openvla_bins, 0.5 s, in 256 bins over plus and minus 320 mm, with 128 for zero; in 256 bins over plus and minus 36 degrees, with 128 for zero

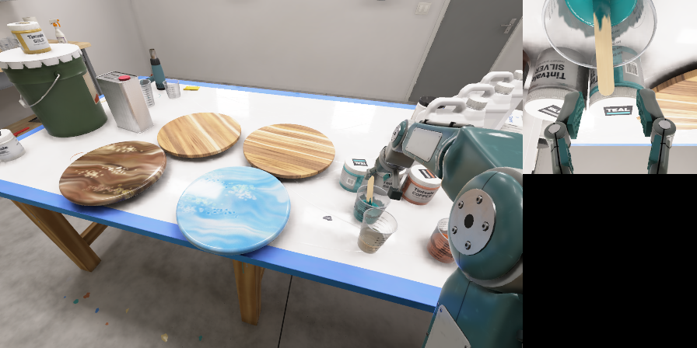R 338 10 689, 5 43 90, -99 -8 9, 42. Base. Camera 612, 0 -76 -65

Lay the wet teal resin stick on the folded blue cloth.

130 127 135 128 124 127 153 128 128 128
